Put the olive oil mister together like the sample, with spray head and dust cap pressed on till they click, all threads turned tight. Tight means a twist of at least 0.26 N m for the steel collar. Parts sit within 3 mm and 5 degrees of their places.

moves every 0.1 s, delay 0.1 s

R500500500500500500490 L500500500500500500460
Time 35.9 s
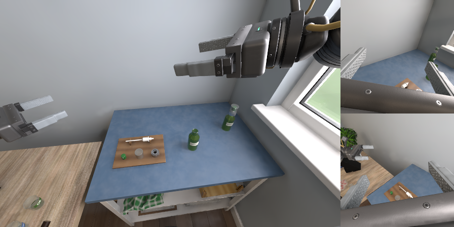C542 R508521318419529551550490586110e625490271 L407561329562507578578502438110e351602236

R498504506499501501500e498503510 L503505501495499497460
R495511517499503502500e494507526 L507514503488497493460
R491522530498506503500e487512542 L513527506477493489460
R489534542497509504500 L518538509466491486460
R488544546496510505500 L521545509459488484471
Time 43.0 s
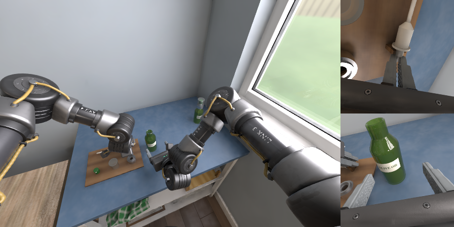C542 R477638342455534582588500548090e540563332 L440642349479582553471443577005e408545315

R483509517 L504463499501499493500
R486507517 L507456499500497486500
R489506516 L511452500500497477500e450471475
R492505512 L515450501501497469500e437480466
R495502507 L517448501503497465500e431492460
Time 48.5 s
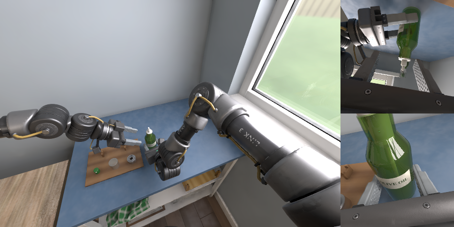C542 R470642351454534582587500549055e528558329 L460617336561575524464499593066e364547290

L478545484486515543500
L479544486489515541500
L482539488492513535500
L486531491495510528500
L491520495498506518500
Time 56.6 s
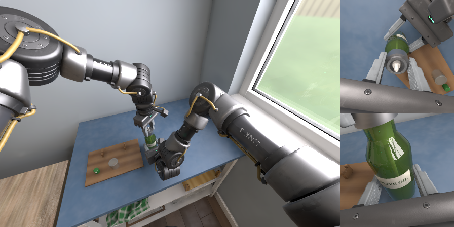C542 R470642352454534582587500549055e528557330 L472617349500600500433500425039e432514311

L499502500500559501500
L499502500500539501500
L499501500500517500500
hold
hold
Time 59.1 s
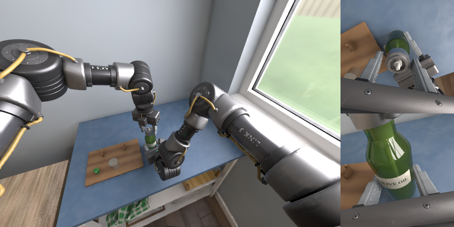C542 R470642351454534582587500549055e528557329 L472617348500600499600499492052e424528315

L500500500500435500500e501499500
L500499500500435501500e503498500
L500500499500435500500e501499500
L501500500500435500500e500500500
L500500500500434500500e500497499
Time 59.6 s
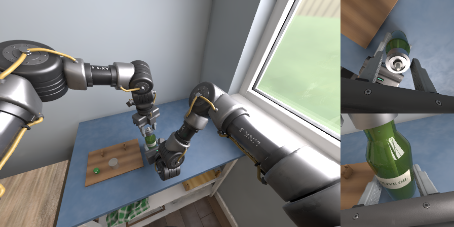C542 R470642351454534582587500549055e528557329 L472617348500600500551500586052e424528315

L500500500500435500500
L500500500500439500460e500499500
L500500500499460500460
L500499500500483500460
L500500499500497500460
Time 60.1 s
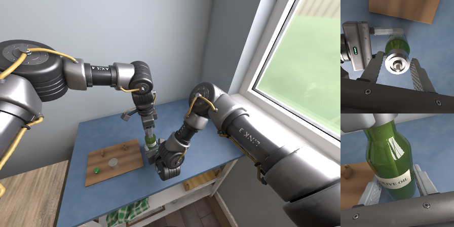C542 R470642351454534582587500549055e528557329 L472618349500600500463500593040e424528315

L500500499500505500490
L500500499500526500490e503493498
L500500499500548500490
L500500499500562500500e507486496
L500500500500565500500
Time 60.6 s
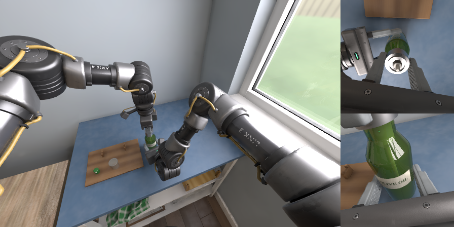C542 R470642351454534582587499549055e528558329 L472617348500600500504500600040e425524314

L501500500499565500500e509484495
L500500499500565500500
L500500499500565500500
L500500499500565500500
L500500499499565500500e506493497
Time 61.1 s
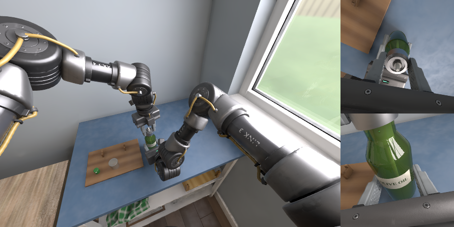C542 R470642351454534582587499549055e528558329 L472618349500600500592500540040e430517312

L500500499500565500500e502498499
L500500499500566500500e500501500
L500500499500566500500e500500500
R500500500 L500500500499565500500e499502501
L500500500499565500500
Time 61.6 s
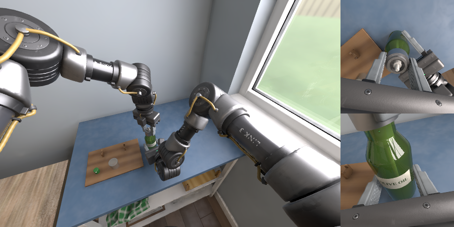C542 R470642351454534582587499549055e528558329 L472617348500600500576500435040e430517312

L500500499499565500500e500500500
L500500499500565499500e498501500
L500500499500565499500e497502501
L499500500499565500500e500499500
L500500499499565500500
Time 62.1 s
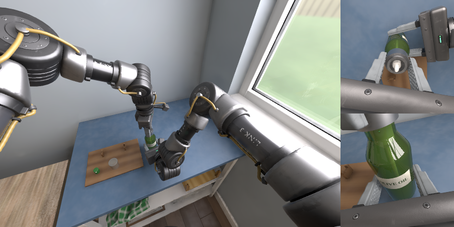C542 R470642351454534582587499549055e529558329 L472618348500600500474500403040e430516311

L500500499499565500500
L500500499500565500500
L500500500500561500500
L500500500500541500500
hold
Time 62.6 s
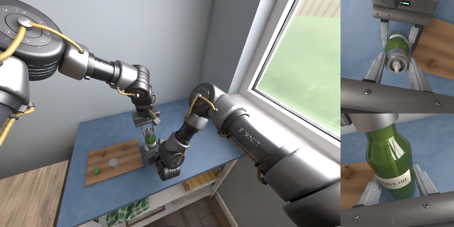C542 R470642351454534582587500549055e528558329 L472618348500600500403500476040e435512309

hold
L500500500500500500500
hold
L500500500500500500512
hold
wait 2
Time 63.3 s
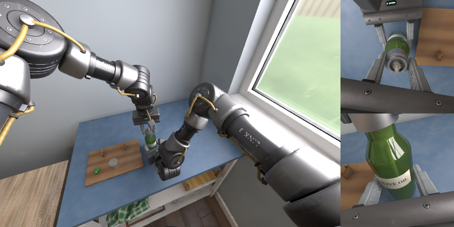C542 R470642351454534582587500549055e528557329 L472618348500600500401500483047e435512309

hold
hold
L500500500500487500500
L500500500500463500500
L500500500500444500500
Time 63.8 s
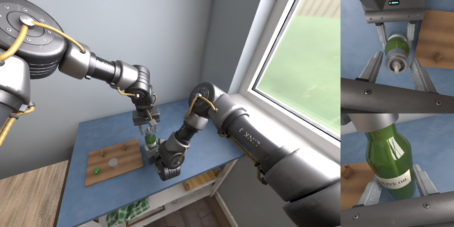C542 R470642351454534582587500549055e528557329 L472618348500600500407500462052e434513310

L499500499499437500500
L500500500499435500500
L500500500500434500500
L500500499500435500500
L500500500500435500500
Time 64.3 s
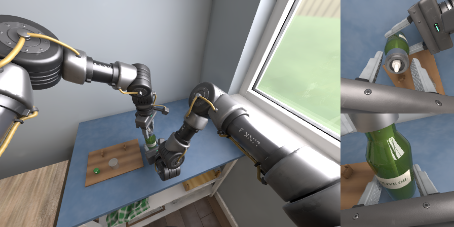C542 R470642351454534582587500549055e528557329 L472618348500600500493500400052e428520313

L500500500500436500500e495512504
L501500500500435501500
L500500499500435500500
L500500500500435500500
L499500500500435500500e495512503
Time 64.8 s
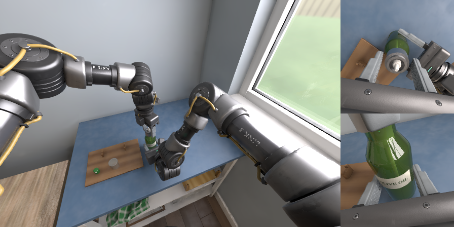C542 R470642351454534582587500549055e528557329 L472618348500600500586500450052e424527315

L500500500499436500500e499504501
L500499499500436500500
L501499500500434500500e500500500
L500500500500435500500e501499500
L500500500499435500500e502499500
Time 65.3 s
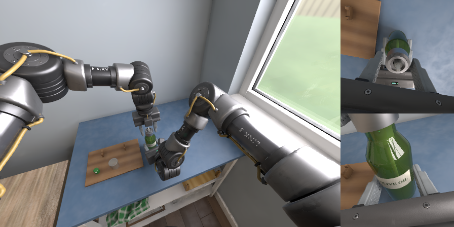C542 R470642351454534582587500549055e528557329 L472618348500600500583500556052e424528315

L500500499500436500500e501499500
L500500500500436500500e500500500
L500500500500435500500e501499500
L500500500500435500500e499501500
L500500500500448500460
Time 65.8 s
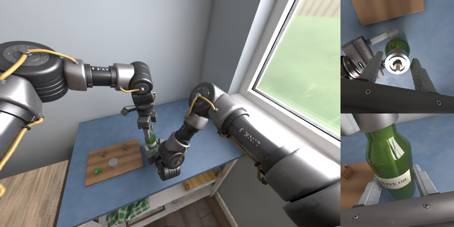C542 R470642351454534582587500549055e528557329 L472618348500600500487500599052e424528315

L500500500500472500460e500501500
L500500500499492500460
L500499499500499500460
L500499499500500500490
L500499499500500500490
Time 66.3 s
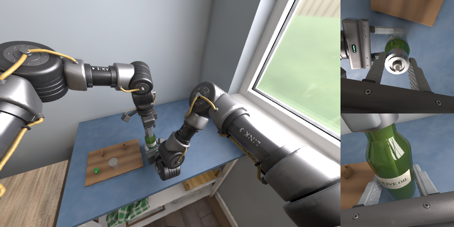C542 R470641351454534582587500550055e528557329 L472618348500600500462500593040e423528315

L500499500499514500490
L501500500500537500500
L501500499500556500500
L500500499500564500500e507484496
L500500499500565500500
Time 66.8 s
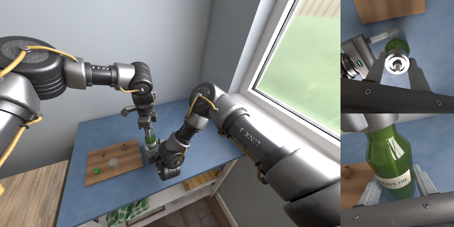C542 R470642351454534582587500549055e528558329 L472618348500600500526500596040e425525314

L500500499500565500500
L500500499500565500500
L500500499500566500500e511484494
L500500499500565500500
L500500499500564500500e507492497
